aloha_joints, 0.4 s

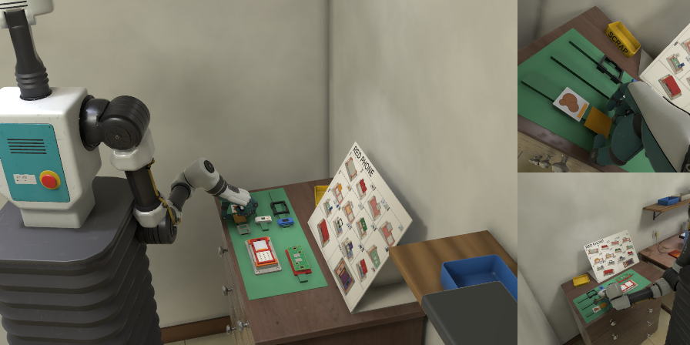R joints 6 2 78 -35 -74 78, 428 -344 10, 0 -1 -100, 33 -95 1, 26, tips 16 18 107, 16 75 108, 6 44 74, -10 40 66, -22 39 60. Torso joints 460. Base. Camera -1275 -688 1196, 85 14 -51, 13 -99 -5
[0.113, 0.036, 1.368, -0.609, -1.294, 1.354, 0.27, 0.016, 0.018, 0.107, 0.016, 0.075, 0.108, 0.006, 0.044, 0.074, -0.010, 0.040, 0.066, -0.022, 0.039, 0.060, 0.460, 0.000, 0.000, 0.000]

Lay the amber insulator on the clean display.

[0.107, 0.038, 1.348, -0.608, -1.265, 1.358, 0.27, 0.016, 0.018, 0.107, 0.016, 0.075, 0.108, 0.006, 0.044, 0.073, -0.010, 0.040, 0.066, -0.022, 0.039, 0.060, 0.460, 0.000, 0.000, 0.000]
